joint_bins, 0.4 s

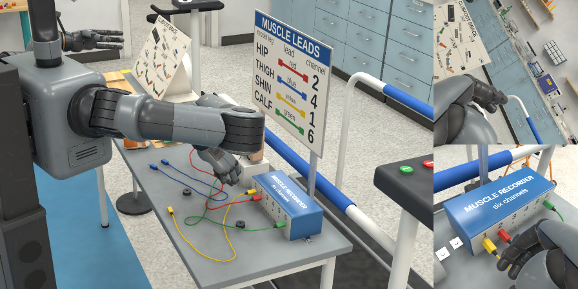R joints 60 77 -72 129 -128 85 -19, 452 -195 103, 36 33 -87, 17 -94 -29, 27, tips 17 25 123, 25 69 125, 6 68 124, -13 40 67. L joints -14 24 47 132 -98 63 -111, 441 330 390, 60 -80 -2, -78 -59 21, 96, tips 17 13 122, 29 -106 123, 6 -107 125, -18 -107 121. Torso joints 658. Base. Camera -548 -1249 941, 60 66 -46, 74 -67 0

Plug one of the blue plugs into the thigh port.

136 100 120 139 96 135 115 76 128 127 128 128 128 128 128 129 128 128 128 128 128 128 128 128 128 128 128 255 128 128 128 128 128 128 128 128 128 128 128 128 128 128 128 128
